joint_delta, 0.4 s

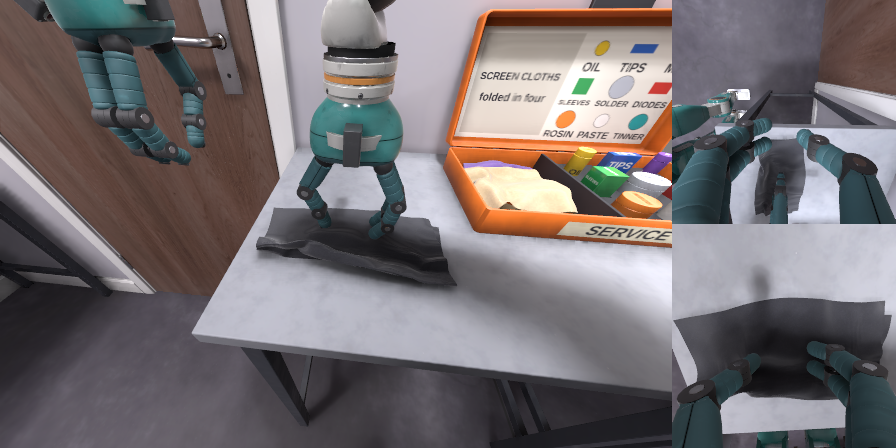R joints 108 24 -109 91 -77 55 -8, 414 23 33, 1 0 -100, 0 -100 0, 50, tips 0 -34 146, 12 33 147, -12 33 147. L joints 113 68 -113 114 -76 61 59, 414 218 127, 0 -1 -100, 100 -1 0, 26, tips 0 22 146, 12 -21 147, -12 -21 147. Torso joints 484. Base. Head 8 42. Camera 191 12 227, 74 10 -67, 14 -99 0

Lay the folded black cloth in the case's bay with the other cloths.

R497498498499497498502501t500500500i500500500m500500500 L500500500500500500500499t500500500i500500500m500500500 B500500500
